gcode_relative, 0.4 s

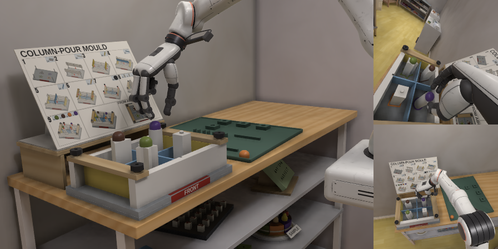R 669 187 187, -1 0 -100, 35 94 0, 37, tips 21 38 176, 34 96 178, 9 95 178, -14 57 93, -30 56 84. Base. Camera -125 1073 426, 60 -77 -23, -79 -61 -4

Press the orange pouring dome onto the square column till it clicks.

G91 G1 X-16.0 Y-24.1 Z-2.4 A0.2 B-0.3 C-15.5 S36.9
